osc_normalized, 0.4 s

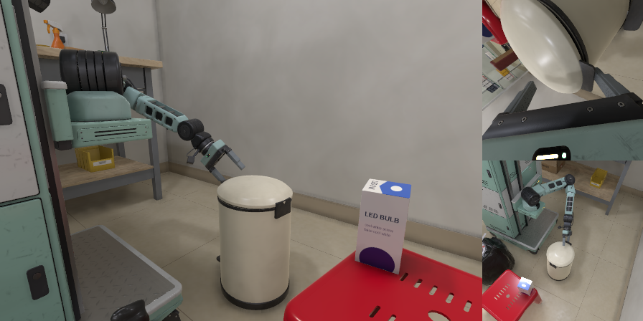R 605 -204 396, 27 -65 -71, 8 75 -66, 110. Camera -24 -794 647, 73 64 -23, 65 -76 -1

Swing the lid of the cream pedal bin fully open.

[-0.019, -0.174, 0.448, 0.068, -0.011, -0.005, -1.00]
